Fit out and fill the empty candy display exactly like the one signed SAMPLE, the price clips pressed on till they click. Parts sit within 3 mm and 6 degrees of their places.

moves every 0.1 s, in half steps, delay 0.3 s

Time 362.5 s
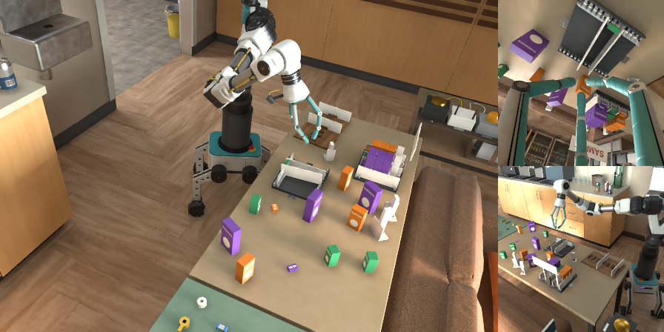C539 R562697536538591482544499590019t500484699i514509699m486508699e485691595

R544516511498486508500e534506487
R554520513498482510500e542502483
R564524516496478512500e550504481
R574526518494476514500e557500479
R579526522492474516500e563502480
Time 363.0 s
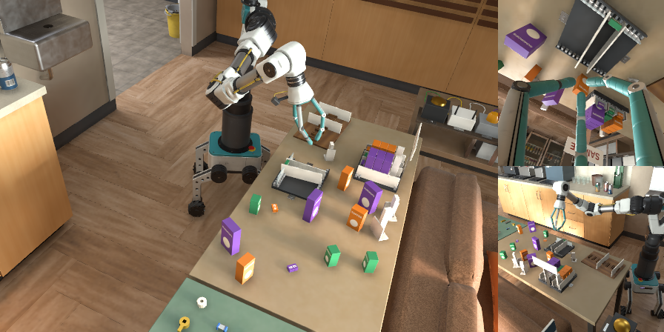C539 R567700537536592483539502592019t500484699i514509699m486508699e490691593

R585524524490472520500e569494478
R589524526487472522500e573492478
R589522524485472526500e577486478
R589518524483472528500e579478478
R585514522479474529500e579474480
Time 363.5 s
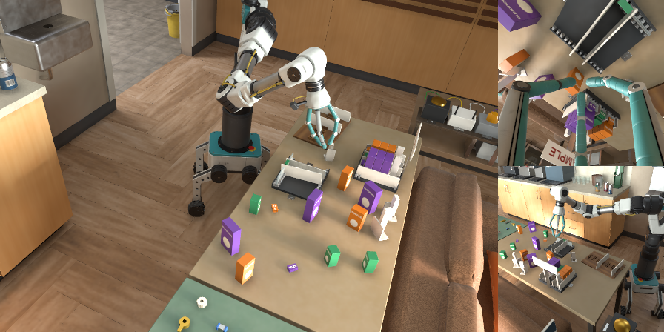C539 R582706540529594485522509597019t500484699i514509699m486508699e502691589

R582508520475476531500e576468482
R576502516471478533500e574462484
R570494512469480533500e572454486
R562488510467484535500e574448488
R552484509465488535500e566442490
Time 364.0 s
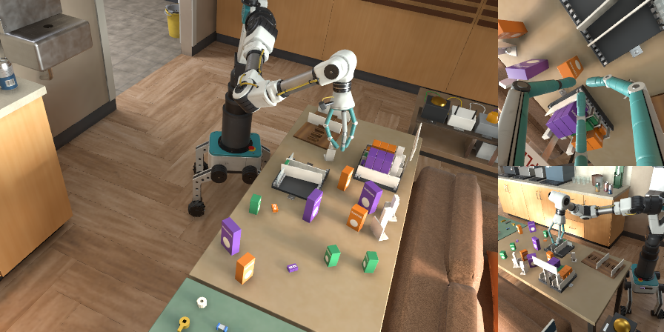C539 R598710543513596476502524597019t500484699i514509699m486508699e517686585

R544482511465492533500e558434491
R534486515465496531500e554434497
R522492517467500529500e544432497
R510500520469504527500e538430501
R494506520471510525500e532432501
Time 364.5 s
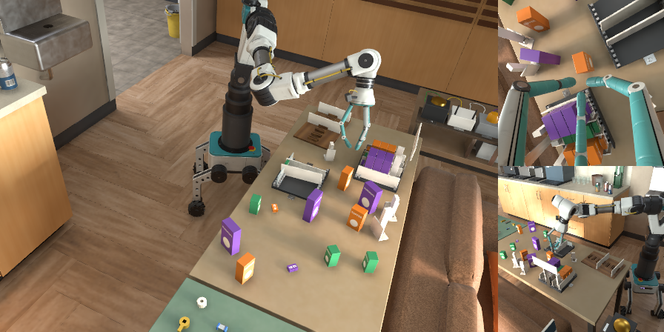C539 R608708544494590456485543589019t500484699i514509699m486508699e530674583

R482512518473512523500
R470508513473514521500
R462500509476514517500
R456488509482512514500e504402510
R454472511488510508500e492382514
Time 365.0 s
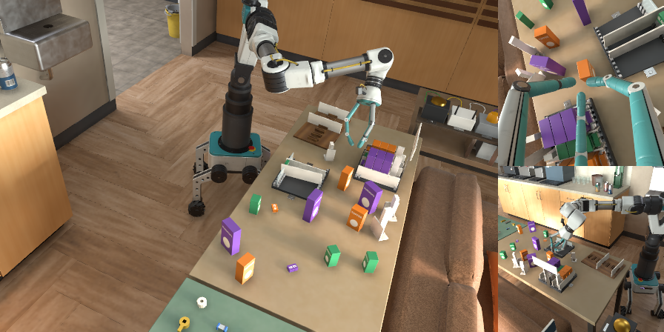C539 R608708546477576440479557580019t500484699i514509699m486508699e536662583

R446458513498510502500e474376517
R440454516506510496500e460394519
R439452520514510492500e447406521
R437454524520510489500e437416522
R433456528524512485500e427426524
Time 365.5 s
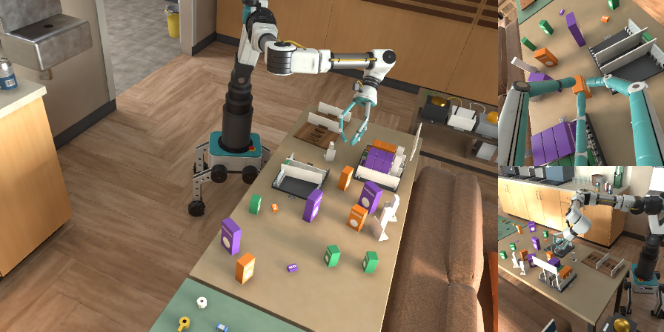C539 R600704547467568434480563575019t500484699i514509699m486508699e534642586

R427460528526514483500e417436526
R423466530526518481500e411448526
R419474530529520479500e407458528
R419480532529524477500e405468528
R419486532529524477500e405478530
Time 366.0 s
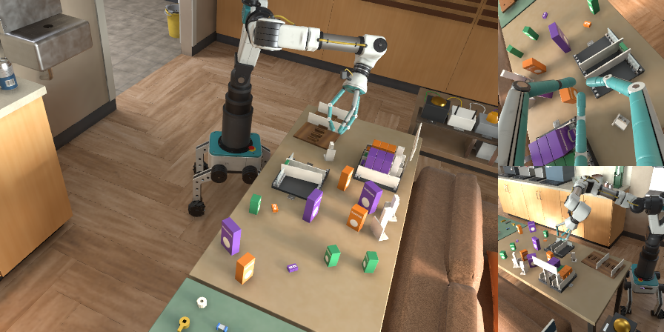C539 R588697553470578446491554584019t500484699i514509699m486508699e519627591

R423490532529526475500e407488528
R429496532529526475500e409496528
R433500534529526475500e413502528
R439502535529524475500e419508526
R445504533527522477500e423514524
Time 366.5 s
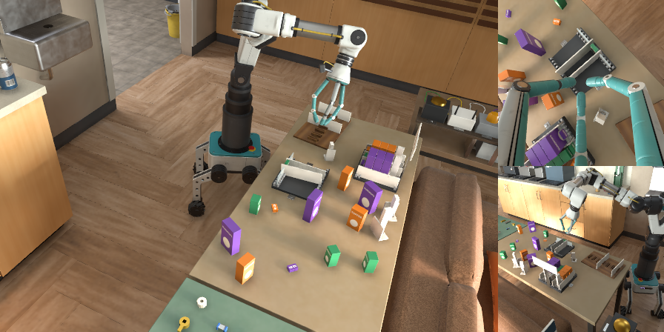C539 R574695560476591466512538592019t500484699i514509699m486508699e500621597

R453504531525522477500e431516522
R459506529523520479500e439520521
R465506527520518481500e446520519
R471506525518516482500e454520517
R475504521516514484500
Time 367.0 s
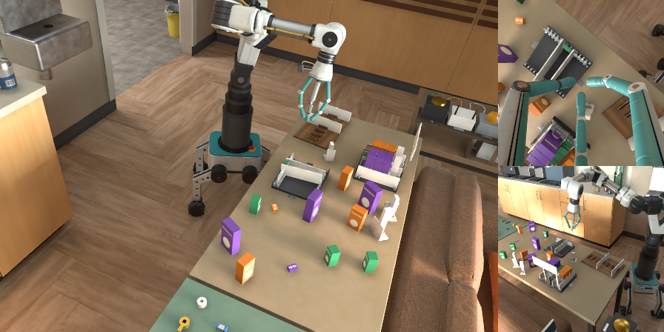C539 R564696567488598486531518594019t500484699i514509699m486508699e485623603

R482502518514512488500
R486500514510508490500
R490500510
R494500506504502496500
R496498504502502498500
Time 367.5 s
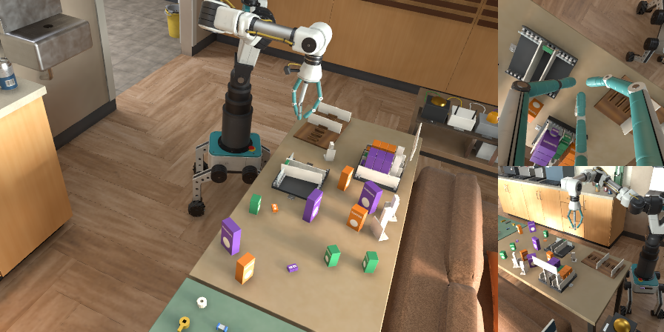C539 R560698572498600498541503591019t500484699i514509699m486508699e477626606

hold
hold
R500506488
R501516468
R506536430498498498500
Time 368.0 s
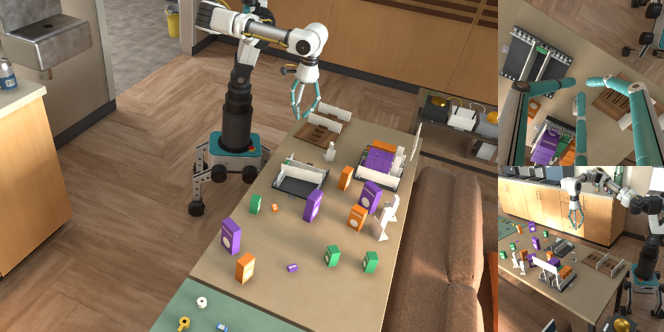C539 R559698572500600500543500590019t500484699i514509699m486508699e475626606

R507554398
R509568372498498496500
R510580358496498496500
R509590362496498496500e559560445
R507594374496498496500e557564449
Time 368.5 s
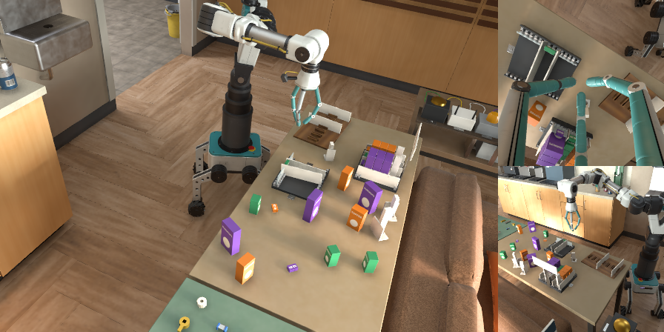C539 R560704562501600500542500591020t500484699i514509699m486508699e480630602

R504586408
R501570442496500498500
R501544474
hold
hold
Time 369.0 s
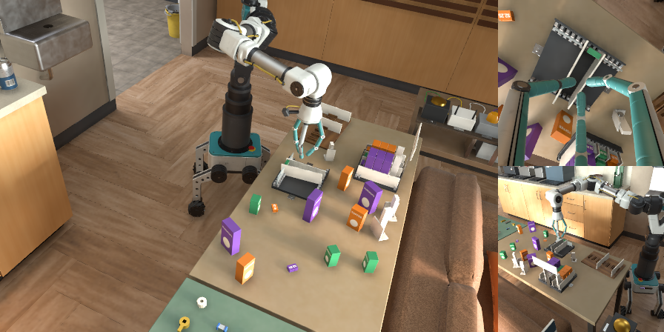C539 R562721537503600500541499591019t500484699i514509699m486508699e489640593

hold
hold
hold
R498510504
R498524504
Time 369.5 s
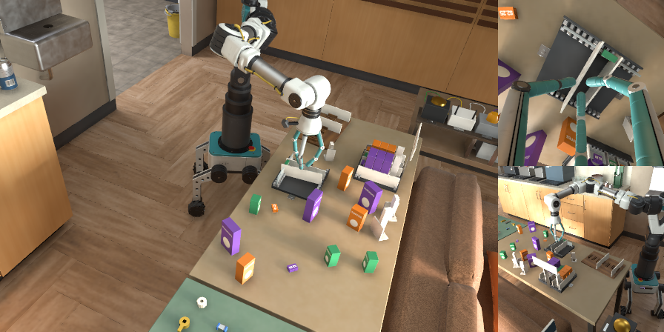C539 R562725535504600498542500591020t500484699i514509699m486508699e490640593

R498534504
R500534504
R500524504
R500514504
hold
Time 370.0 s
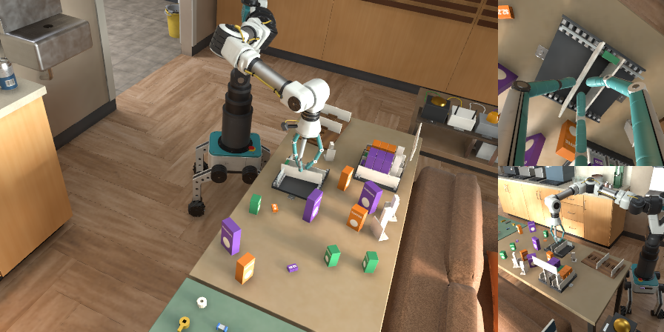C539 R562730535503600498542500591020t500484699i514509699m486508699e490641593

hold
R498498502
Rt500502500i499499500m502498500
Rt500504500i497497500m504497500
hold
Rt500504500i496498500m504498500
